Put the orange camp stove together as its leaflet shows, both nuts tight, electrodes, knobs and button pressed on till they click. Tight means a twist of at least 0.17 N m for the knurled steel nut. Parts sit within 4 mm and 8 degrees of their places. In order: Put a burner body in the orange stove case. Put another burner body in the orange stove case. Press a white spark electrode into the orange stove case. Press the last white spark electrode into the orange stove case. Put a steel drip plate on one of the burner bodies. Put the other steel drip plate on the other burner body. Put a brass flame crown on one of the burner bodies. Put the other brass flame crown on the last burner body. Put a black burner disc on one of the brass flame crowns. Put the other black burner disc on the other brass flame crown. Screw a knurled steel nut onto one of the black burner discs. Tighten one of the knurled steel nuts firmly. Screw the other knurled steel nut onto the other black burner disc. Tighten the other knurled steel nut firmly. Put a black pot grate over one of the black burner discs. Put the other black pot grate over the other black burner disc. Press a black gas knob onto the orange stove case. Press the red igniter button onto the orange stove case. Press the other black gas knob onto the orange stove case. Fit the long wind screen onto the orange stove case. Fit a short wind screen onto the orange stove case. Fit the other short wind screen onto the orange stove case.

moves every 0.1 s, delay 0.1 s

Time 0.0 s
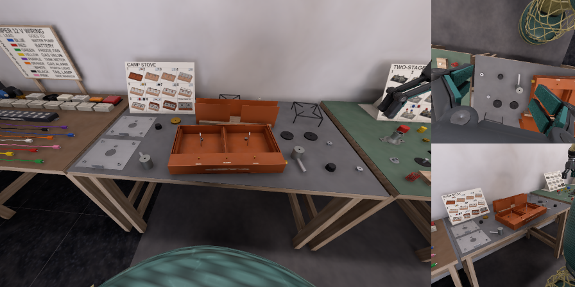C543 R621554331500600500403500524112e536453257 E513543

hold
R500498500
R500493500e500493500
R499487500e500486500
R499481500e500481500
R500476500e500480499
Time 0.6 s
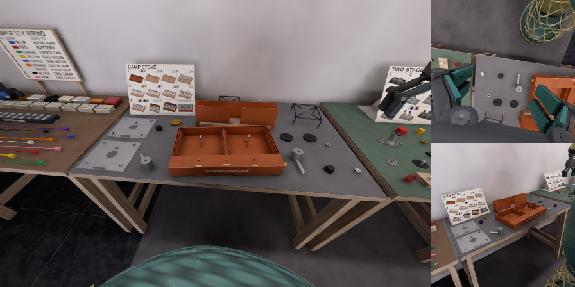C543 R621554331500600500403500524112e536454256 E513543

R500474500e499479498
R499478499e500480499
R499480500e500480500
R500480500e500480500
R500479500e500480500
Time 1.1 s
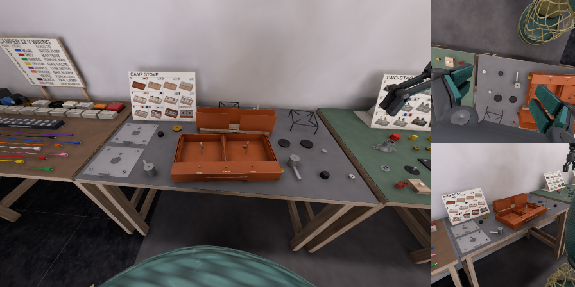C543 R621552331500600500403500524112e536454256 E513543

R500481500e500480501
R500480500e500480500
R499480500e500480500
R499480500e500480500
R500480500e500480500
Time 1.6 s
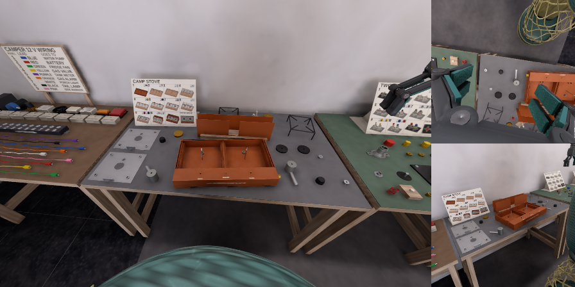C543 R621552331500600500403500524112e536454256 E513543

R500481500e500480500
R500482500e500480501
R499486500e501480502
R499492500e501487502
R500498500
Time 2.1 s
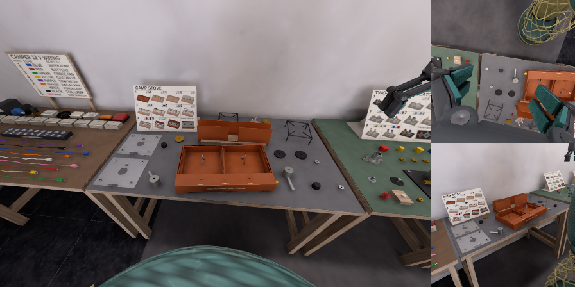C543 R621554331500600500403500524112e536454256 E513543

hold
hold
hold
hold
R497506503
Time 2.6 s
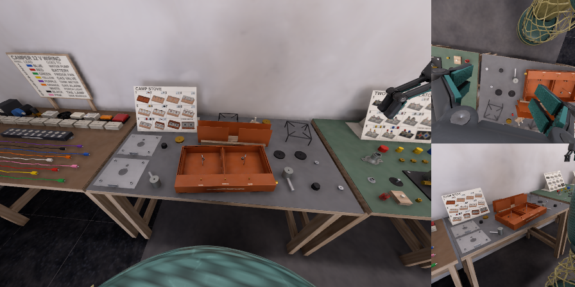C543 R621554331500600500403500524112e537453257 E513543

R495514508500499500491
R490526515500497500500
R486537521500496500479
R483545526500496500500e504510528
R482550529500495500481e505512533
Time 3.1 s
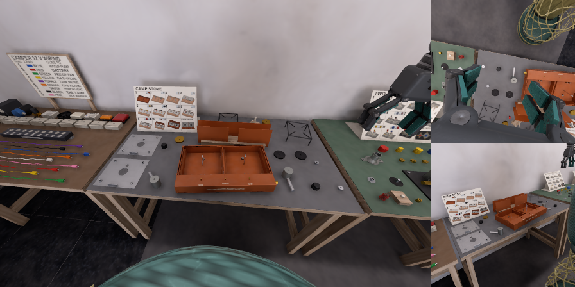C543 R616568338500600499402500519087e538455263 E513543

R481552529501495500500e508513534
R481553529501495500487e509514534
R481553528501495500500e510517535
R481553528501495500500e510519536
R482553528501495500500
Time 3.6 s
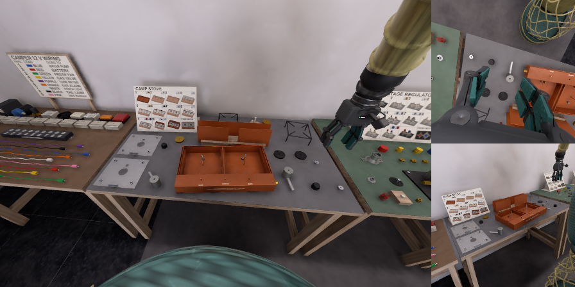C543 R606597354500600499401500510064e542463282 E513543

R483554526501495500500
R484556524501496500500
R485557523501496500500e510529538
R486558521501496500500e509531538
R488557519501497500500
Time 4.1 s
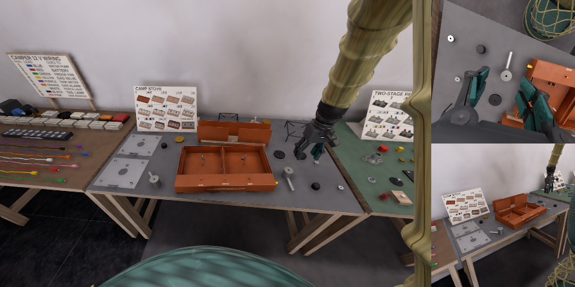C543 R598628367500600499400500502064e548477304 E513543

R491552514501498500500
R493546510501498500500
R496533506
R498521502
R499510501
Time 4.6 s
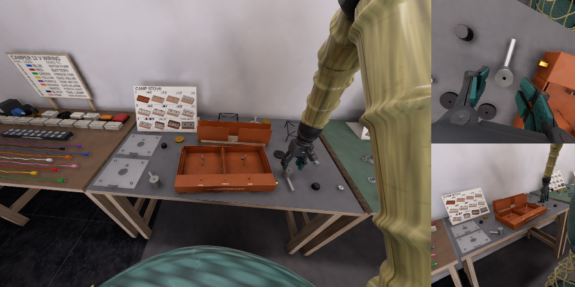C543 R594652373500600499400500498064e555493319 E513543

R500504500
hold
hold
hold
R499504499
R498509499
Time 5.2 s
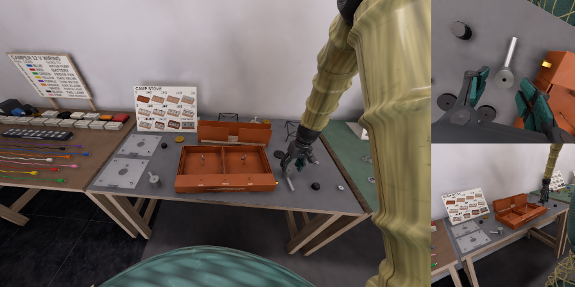C543 R594654373500600500400500498064e556495321 E513543

R498516499500499500500
R499521499e503513510
R500518500e502512509
R500511500e503507506
R499505499e502503502
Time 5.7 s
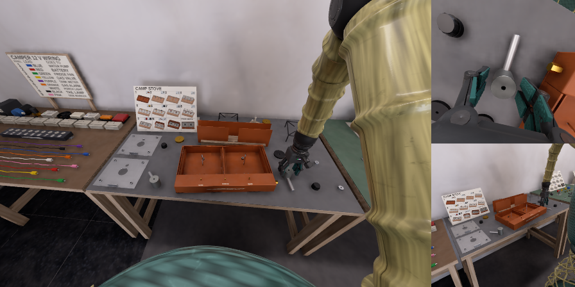C543 R593663373500600500400500498064e558500325 E513543

Re500501500
hold
hold
R500500500500500499467
hold
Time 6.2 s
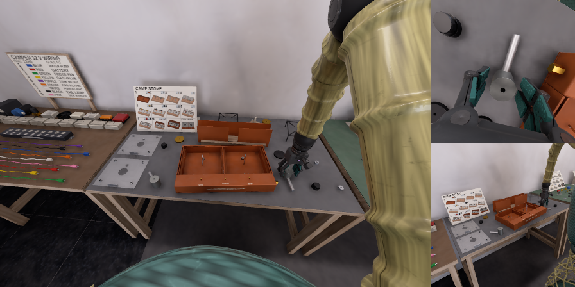C543 R593664373500600500400500498064e558501326 E513543

R500499500500500500500
hold
R500500500
hold
hold
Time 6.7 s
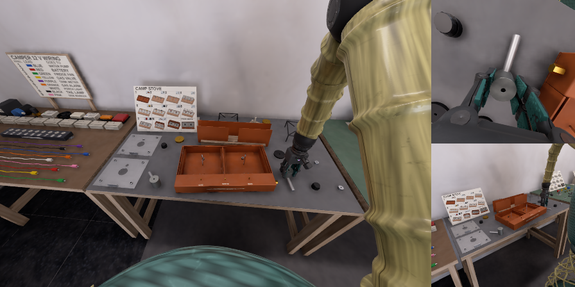C543 R593664373500600500400500498040e558501326 E513543

R499492500
R500482500
R500466500
R499454499
R499449499
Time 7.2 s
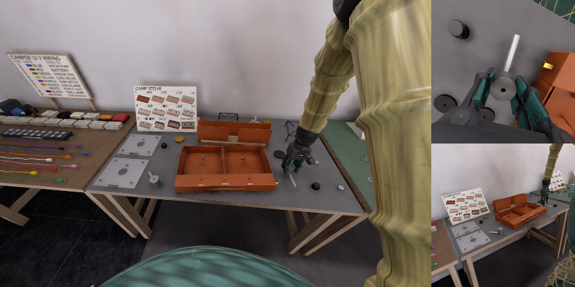C543 R593653373500600500400500498040e556495322 E513543

R500452499
R500464500e487482482
R500477500e490489489
R500489501e495495495
R500495500e498498498
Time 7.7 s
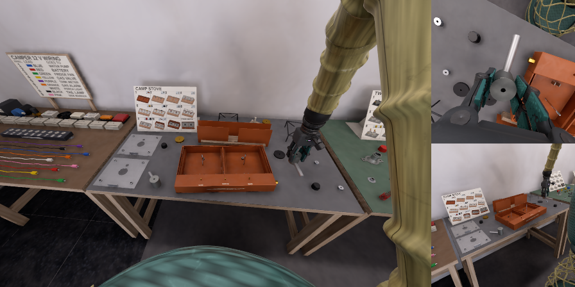C543 R593634373500600500400500498040e549483311 E513543

R500498500
hold
hold
B500500501
B501500508
B503500521
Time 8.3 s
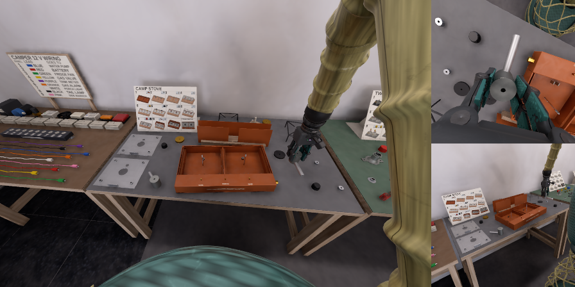C543 R593633373500600500400500498040e548483310 E513543

R498499501 B505500536
B507500549
R498500501 B508500559
R499500501 B509501566
R499499500 B510501571
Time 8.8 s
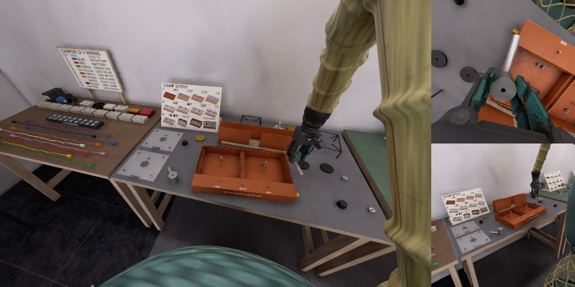C543 R593634373500600500400500498040e550483308 E513543

B510501571
B509501568
B509501562
B508500552
B506500540
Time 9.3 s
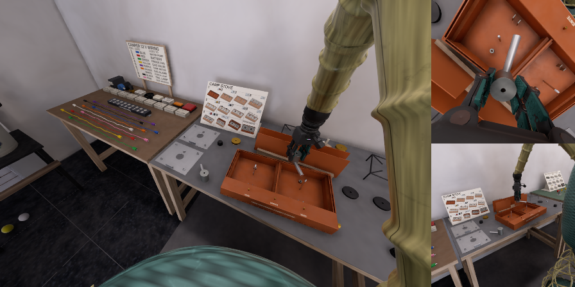C543 R593633373500600499400500498040e549483309 E513543

B504500528
R501499498 B501500513
R502499498
hold
hold
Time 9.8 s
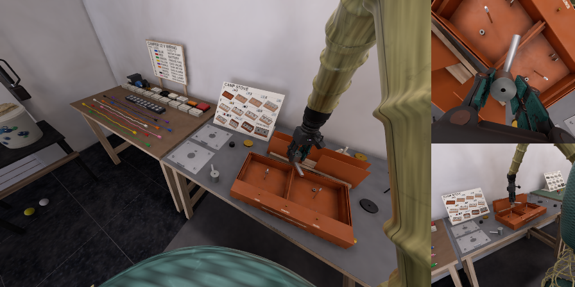C543 R593633373500600500400500498040e548483310 E513543

hold
hold
hold
hold
hold
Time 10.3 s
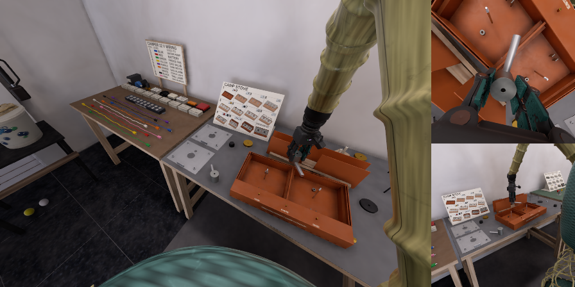C543 R593633373500600500400500498040e548483310 E513543

hold
E493500
E470500
E438500
E410500
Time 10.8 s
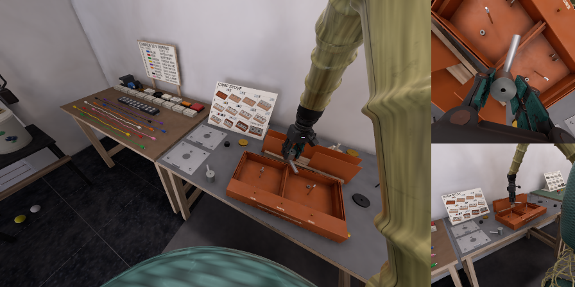C543 R583633379500600500400500491040e542483313 E510543

E398500
E408500
E438500
hold
hold
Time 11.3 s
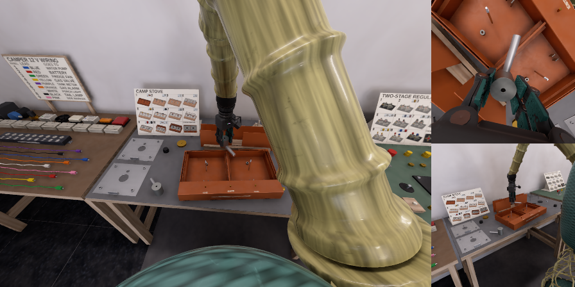C543 R509633400500600500415500448040e501483323 E483543

hold
hold
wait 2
R506499497500503500500
R515498492500507500500
R529496486500512500500
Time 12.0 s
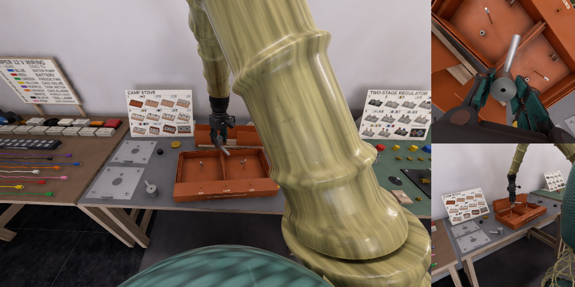C543 R506633400500600500415500448040e499483323 E482543

R542495480500517500500
R549496476500521500500
R550499475500522500500e515491497
R543505478499519500500
R533510484499515499500
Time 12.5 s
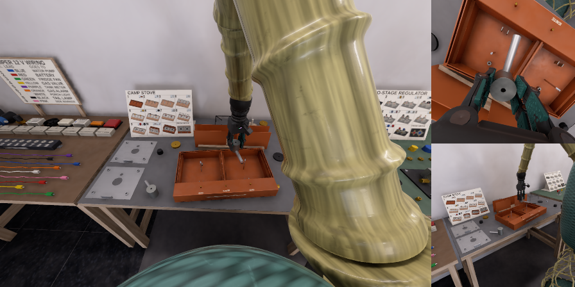C543 R528632389499600500402500478040e508477321 E482543

R521513490499509499500
R511512495500505499500
R504509497
R501505499
R500502500
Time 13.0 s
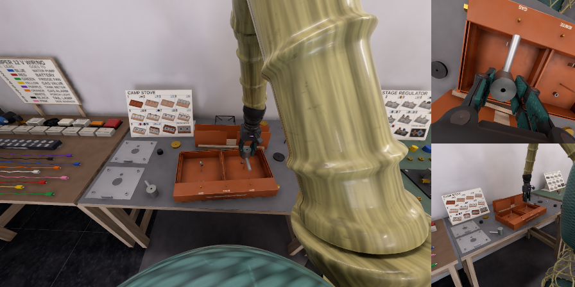C543 R539638384500600500400500494040e513478325 E482543

hold
hold
hold
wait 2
R500500497
R500500496
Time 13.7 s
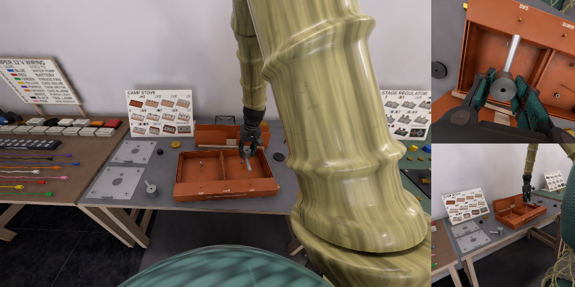C543 R539639384500600500400500494040e513478326 E482543

R500500497
R500501499
R500503500
R500505500
R500505499
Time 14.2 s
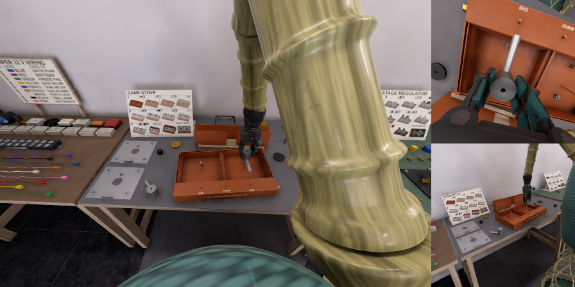C543 R539640383500600500400500494040e514478326 E482543

R500505499
R500505500
R500503500
R500501500
hold
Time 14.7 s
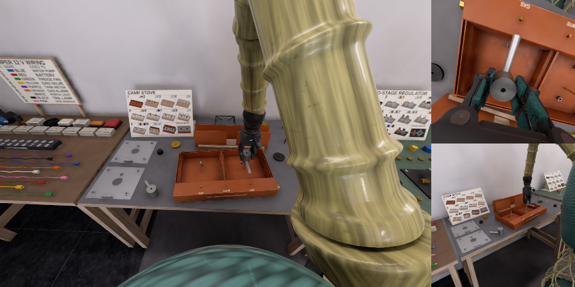C543 R539643383500600500400500494040e515480328 E482543

hold
R500504499
R500510499
R500518500
R500523500
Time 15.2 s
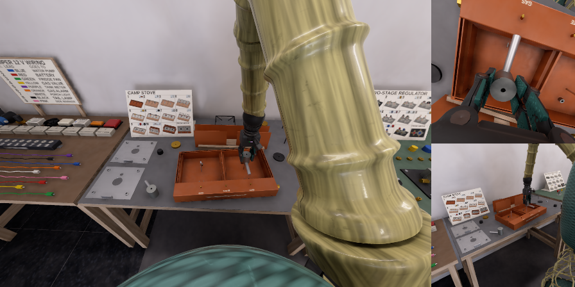C543 R539646383500600500400500494040e516481330 E482543

R500526500e508516520
R499525500e508515519
R500520499e507513515
R500514499e507509511
R499511499e505507509
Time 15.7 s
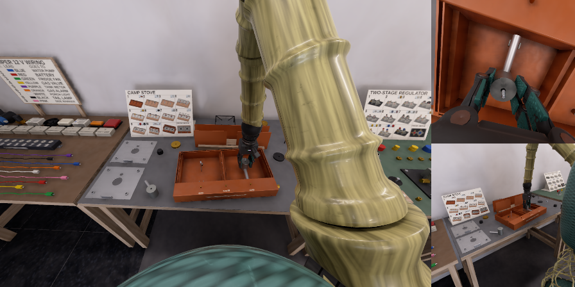C543 R539659383500600500400500494040e520489340 E482543

R499508500e503506507
R500504500e502503504
Re501501501
hold
hold
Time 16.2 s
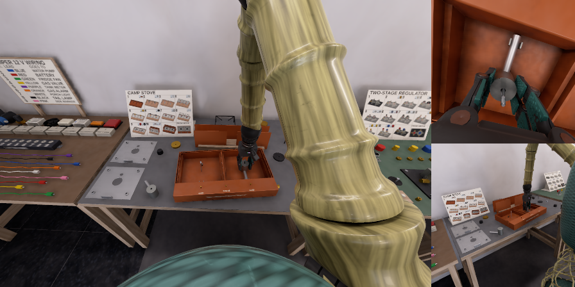C543 R539662383500600500400500494040e521491343 E482543

R500500500500500500515
hold
hold
hold
hold
hold
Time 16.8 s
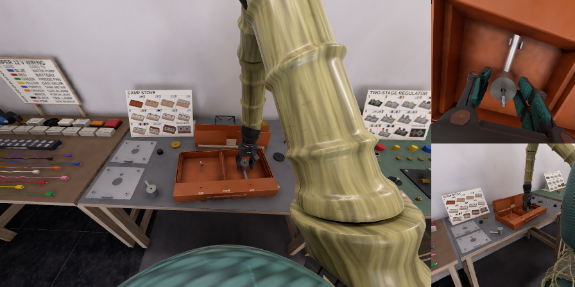C543 R539662383500600500400500494055e522491344 E482543

R499493499
R499483499e493489487
R497469498500501500500e486481475
R491458497500502500500e478475465
R479454493500505500500e465475456
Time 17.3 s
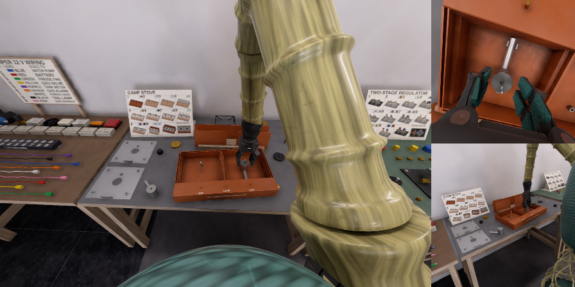C543 R538652382500600500400500495055e518486337 E482543

R465459489500508500503e455481452
R452475485500511500500e461488460
R449491484500512500500e480492475
R467500490499508500500e505493492
Re524493505
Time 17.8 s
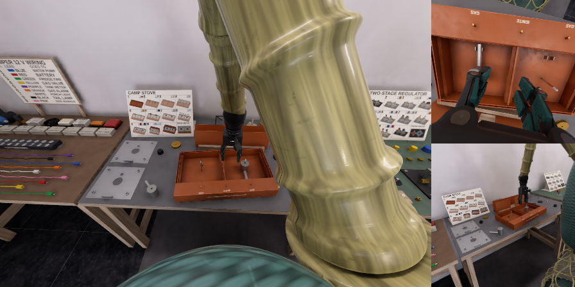C543 R517638376501600501401501512058e501477317 E482543

Re531492510
Re531493510
Re528495508
Re526496507
Re524496507
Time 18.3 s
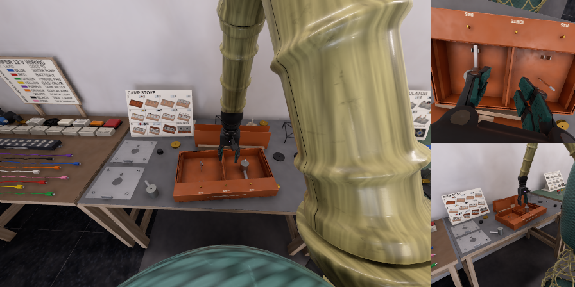C543 R516638376500600500401500513058e514473320 E482543

R498500499500501501505e522497507
R477501492500505501500e500499499
R453502485500511500500e470502489
R440503481500514499500e452505481
R441503481500513500500e453506479
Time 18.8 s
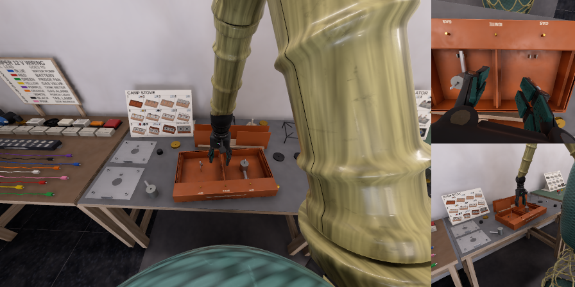C543 R502639372500600500403500524063e515473319 E482543

R463502487500508501500e479503490
R489500496500503501503e508499505
R501500500499501501503e522497512
R501501500499500501503e523498513
R499500500500500500495e522499512
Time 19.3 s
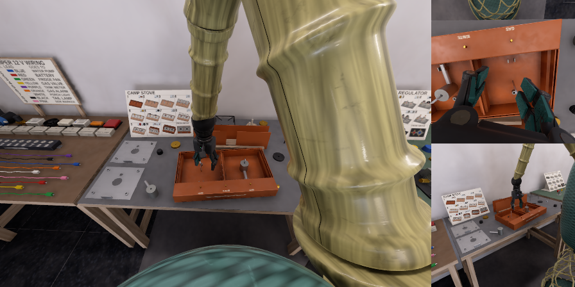C543 R490639367500600500406500534066e507474316 E482543

Re521499510
Re520500510
Re519500510
Re519501510
Re520501510
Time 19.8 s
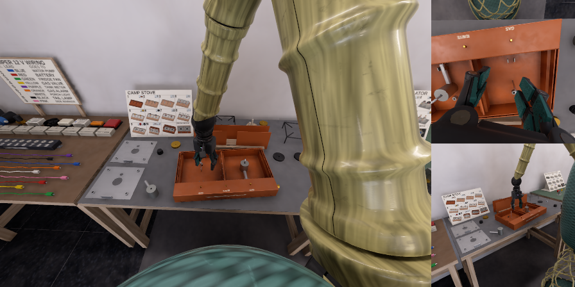C543 R490639368500600500406500534062e520474323 E482543

Re520502510
Re520502511
Re521503511
Re521504511
Re522505512
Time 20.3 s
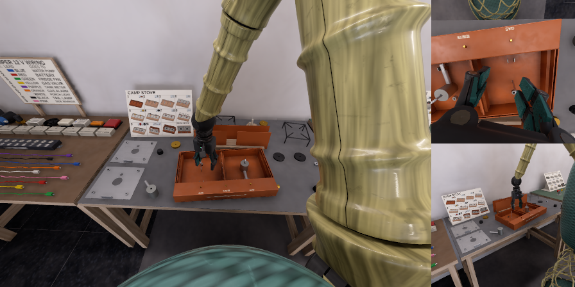C543 R490639368500600500406500534062e529475328 E482543

Re523505512
Re524507512
Re526508513
Re527509514
Re527511515
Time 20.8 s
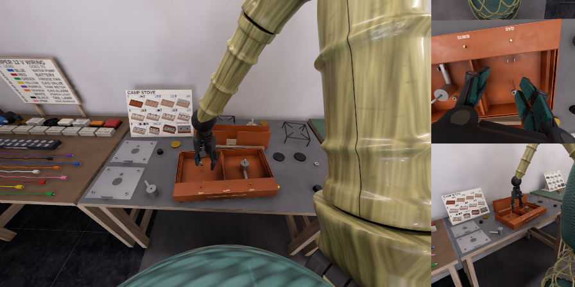C543 R490639368500600500406500534062e542478334 E482543

Re529512515
Re530514515
Re531517516
R496500498500501500505e525517515
R475502492500506500500e491509509
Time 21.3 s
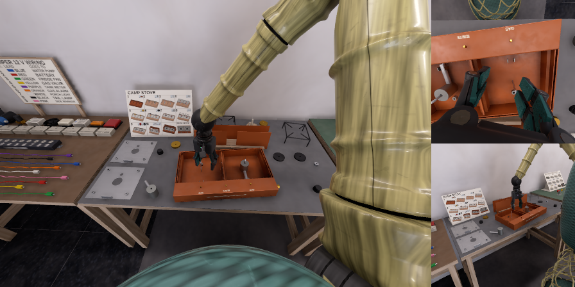C543 R489639368500600500406500534062e558485342 E482543

R451503485500511500500e454501502
R439504481500513500497e438498497
R438505480500514500500e436500494
R442507481500514500500e438503492
R443509482500514501500e441506491
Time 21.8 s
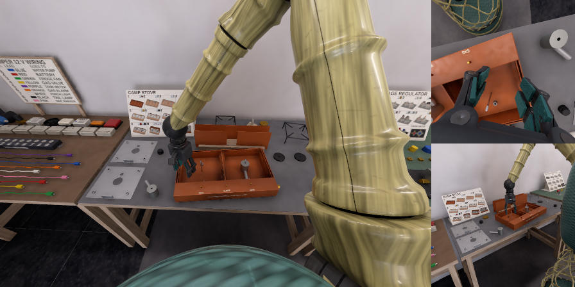C543 R463641359501600500416501554064e537487343 E482543

R441511481500514501500e442508490
R442512481500513501500e444511489
R449514484500512501500e451513490
R460516488500510501500e459514491
R474515493501506501500e471511494
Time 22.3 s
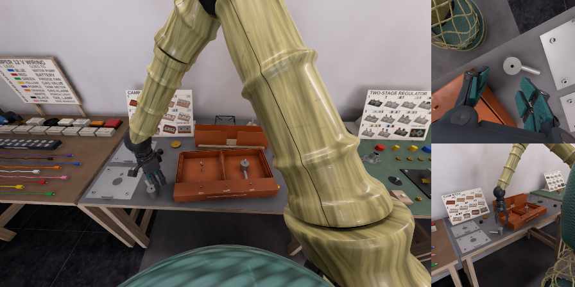C543 R433648350501600499432501573064e505493338 E482543

R485512495501503501500e483508498
R494507498e492505500
R498503500e497502500
hold
R500500500
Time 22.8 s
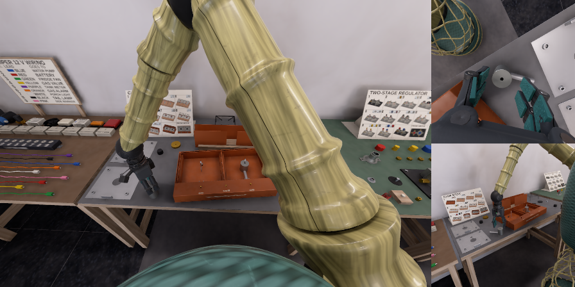C543 R427653348500600500435500576064e495497336 E482543

hold
hold
R501504499
R501509498499499500500
R501517497499498500500
R501522499
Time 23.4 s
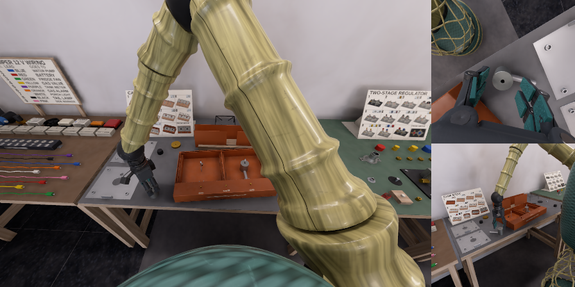C543 R427656348500600499434500575064e495498337 E482543

R500518499
R500511499
R500506499
R500502500
hold
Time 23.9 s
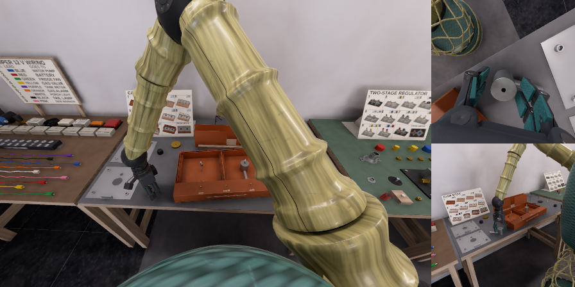C543 R427663347500600499434501575064e490503338 E482543

R500499500500500500467
hold
hold
hold
hold
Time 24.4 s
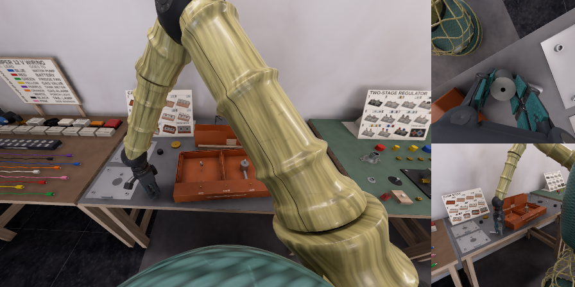C543 R427663347500600499434501575040e490503338 E482543

hold
R501493501500498500500
R504484502500495500500
R512473507500486500500e531487509
R520467511500476500500e547487516
R525467515500468500500e556491521
